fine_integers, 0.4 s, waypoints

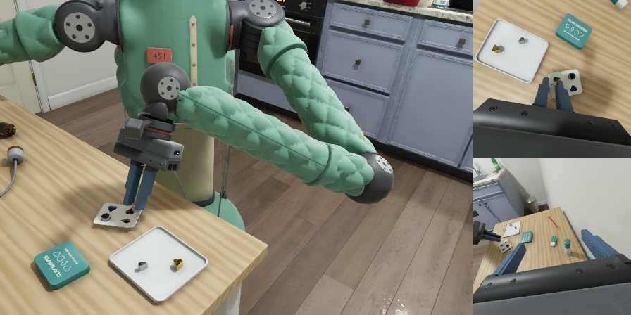R 674 -464 231, 72 55 -44, 62 -78 4, 110. L 648 -84 49, 41 -29 -87, -58 -81 0, 15. Camera 1203 -3 499, -83 15 -54, 14 99 5
67408,-46409,23119,-22759,-8309,-14515,11000,64766,-8404,4870,27502,-8853,7377,1462

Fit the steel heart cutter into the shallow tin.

67394,-46418,23135,-22757,-8323,-14529,11000,62817,-9422,4404,29135,-4889,7830,1340
